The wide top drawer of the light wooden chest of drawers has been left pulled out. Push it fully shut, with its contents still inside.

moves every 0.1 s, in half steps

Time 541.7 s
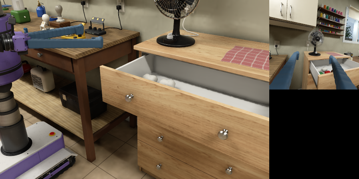C529 R453572504584507553553505415190e359458444

R497502498500500500460
R507506488499500502460
R516512472494498505460
R529520455487496508460
R542530434482494511460
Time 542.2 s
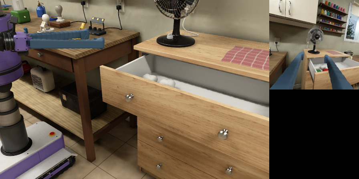C529 R457576498582514555555502417119e360455445

R553536420478496516460
R558536413475496516460
R558538413474498518460
R561540413474498518460
R561538413472500517460
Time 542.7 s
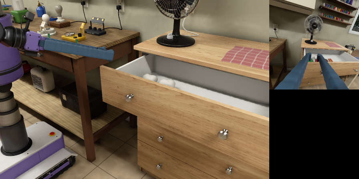C529 R472586475574539555562493422023e364449451

R561540413471500515464
R562544414472500517500
R563544417472500517500
R566546419471502515500
R568546421469502514500
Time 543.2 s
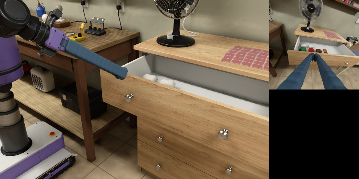C529 R488598453564562546567485427000e373452456

R571548423469502514500
R576550430469500514500
R580550438469500514500
R583552443468502513500
R589554449468502513500
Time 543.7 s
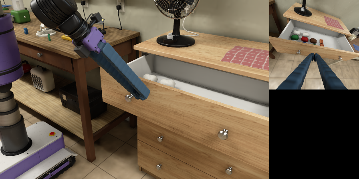C529 R508611436552580530572478434000e388462461

R590554458469500511500
R588552466470500513500
R582548474472500511500
R567538481477500508500
R545530487482500504500
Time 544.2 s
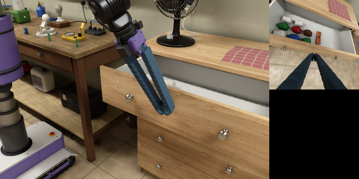C529 R529623428541590513577473442000e405479470

R523520490
R508508496494502498500
hold
hold
hold
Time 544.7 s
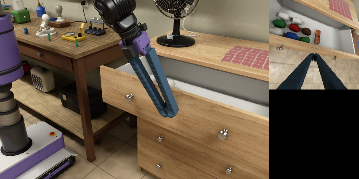C529 R531624428541591509577471443000e407480473

hold
hold
R494506498
hold
hold
hold
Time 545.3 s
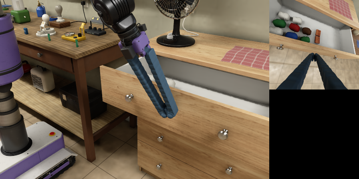C529 R530625428541591509577471443000e407480473

R506502509
R514502521
R521504531
R526504535
R537502551
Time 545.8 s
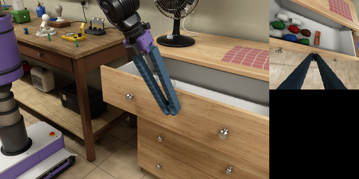C529 R534624432541591508576471443000e410479476

R549502565501500498500
R554502574
R556502575502498497500
R558502579502498497500
R558502579
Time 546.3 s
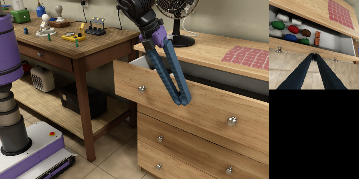C529 R549625451542590509576470442000e417480486

R558502579501500496500
R558502579
R556500578502498497500
R555500577502498497500
R551500571
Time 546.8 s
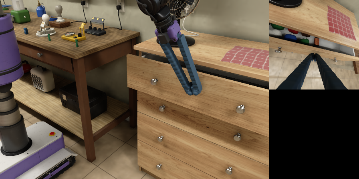C529 R564625471544589510575469442000e424483498

R546500565
R541500556
R532500547501498496500
R522502537
R518500529502500497500
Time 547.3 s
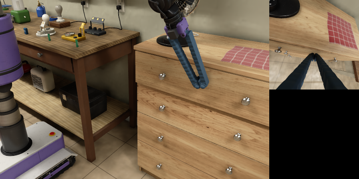C529 R574625484545589509575468443000e429488506

R513502520
R508502516
hold
hold
R491500496500498500540
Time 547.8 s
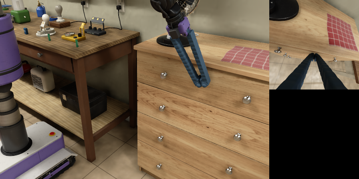C529 R576625486545589510575468442000e430489507

R477498478500498500540
R453492452502500501540
R437482435500500503540
R427472434501500506540
R425462443500500507540
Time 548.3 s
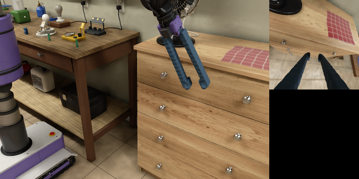C529 R564620474545589509575468442064e424478500

R429456451500498507540
R435456461500498507540
R451468475501498506540
R468478486500500503540
R485490494500500503540
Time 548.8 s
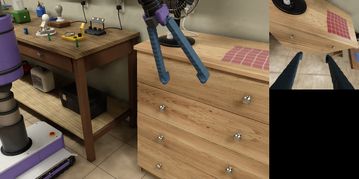C529 R550611465543590509576470443150e416463495

R493500500500500503528
hold
hold
hold
hold
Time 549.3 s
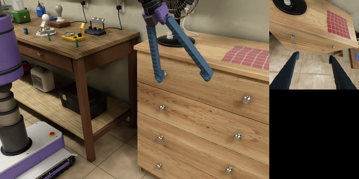C529 R549610465542590509576470442190e416463495

hold
hold
hold
hold
hold
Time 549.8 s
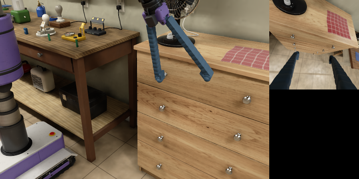C529 R549610465542590509576471442190e416464496

hold
hold
hold
hold
hold
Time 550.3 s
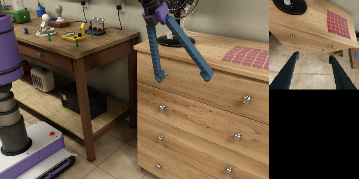C529 R549610465542590509576471442190e416464496

done
